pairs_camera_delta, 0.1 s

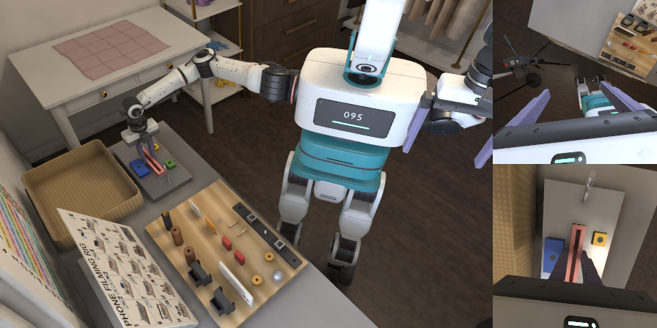R -390 -23 1382, 0 67 74, 76 -48 43, 29. L 403 -23 709, 1 67 75, -95 -23 22, 128. Base. Camera 1052, -1 -67 -75

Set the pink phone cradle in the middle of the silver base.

R: position x=+0 y=+1 z=+1 rotation rx=+0.0 ry=+0.0 rz=+0.1 grip=+15 | L: position x=+0 y=+0 z=+0 | base forward=+0 left=+0 turn_left=+0.0
